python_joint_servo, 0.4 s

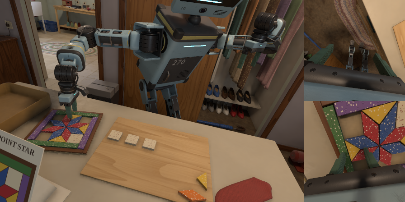R joints 118 133 -110 105 -96 73 -86, 104 -674 831, 0 0 -100, 86 -52 0, 50. L joints 121 36 -65 114 107 -113 83, 406 149 1111, 0 0 -100, 0 -100 0, 110. Torso joints 417. Base. Camera 859 -741 1362, -69 49 -53, 52 85 11
right.servo_j([2.061, 2.320, -1.912, 1.830, -1.683, 1.280, -1.495])
right.gripper.move(0.050)
left.servo_j([2.118, 0.620, -1.142, 1.994, 1.864, -1.971, 1.453])
left.gripper.move(0.110)
torso.move(0.417)
base.move(0.000, 0.000, 0.000)

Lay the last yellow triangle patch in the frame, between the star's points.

right.servo_j([2.058, 2.186, -1.886, 1.964, -1.704, 1.315, -1.404])
left.servo_j([2.125, 0.618, -1.137, 1.992, 1.868, -1.975, 1.455])
torso.move(0.415)
